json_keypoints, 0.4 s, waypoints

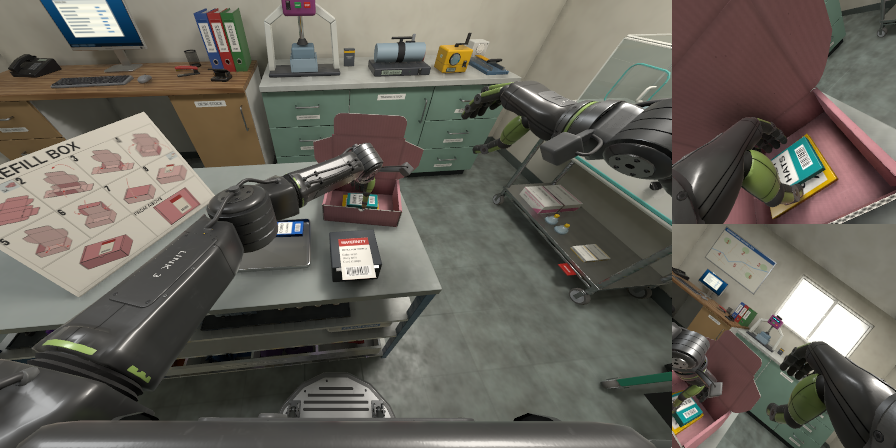R 516 -267 1181, 61 23 -76, 72 25 65, 52, tips 15 13 124, 21 81 125, 4 80 125, -12 81 122, -28 83 109. L 650 -95 897, 0 0 -100, -99 12 0, 65, tips 15 -7 124, 21 -86 125, 4 -86 125, -12 -86 121, -28 -87 109. Base. Head 0 49. Camera 103 -3 1385, 66 0 -75, 0 -100 0
{"right": {"points": [443.2, -293.7, 1272.9, 489.8, -275.7, 1158.0, 541.8, -257.5, 1204.7], "thumb": [15.3, 13.2, 124.4], "index": [21.1, 80.6, 125.1], "middle": [3.7, 80.2, 125.5], "ring": [-12.2, 80.5, 121.9], "little": [-27.9, 82.7, 108.9]}, "left": {"points": [650.1, -95.3, 1017.3, 607.7, -89.9, 897.5, 691.8, -99.8, 897.2], "thumb": [15.2, -6.6, 124.2], "index": [21.2, -86.3, 125.3], "middle": [4.2, -86.4, 125.0], "ring": [-12.3, -85.8, 121.4], "little": [-28.0, -87.4, 109.5]}, "base": [0.0, 0.0, 0.000], "head": [0.001, 0.850]}

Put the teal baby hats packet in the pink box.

{"right": {"points": [442.0, -292.8, 1274.5, 487.9, -275.7, 1159.2, 540.3, -257.5, 1205.2], "thumb": [15.4, 13.3, 124.4], "index": [21.1, 80.7, 125.1], "middle": [3.6, 80.3, 125.5], "ring": [-12.2, 80.7, 122.0], "little": [-27.9, 82.9, 108.9]}, "left": {"points": [640.3, -75.7, 1067.3, 584.2, -60.8, 947.7, 695.2, -88.9, 946.9], "thumb": [15.2, 7.9, 124.2], "index": [21.2, -102.4, 125.3], "middle": [4.2, -104.1, 125.0], "ring": [-12.3, -102.6, 121.4], "little": [-27.3, -99.8, 104.5]}, "base": [-0.3, -0.4, 0.000], "head": [0.005, 0.842]}
